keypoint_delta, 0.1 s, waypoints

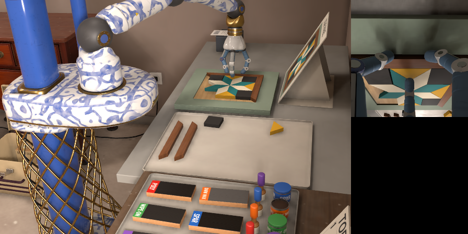R 190 750 1793, -5 98 -19, 70 -10 -71, 57, tips 0 -37 146, 31 18 147, -32 18 146. Base. Camera 1594, -3 46 88, 100 7 0

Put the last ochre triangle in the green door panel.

R500499500498501506505501500t500500500i500500500m500500500 B501500500
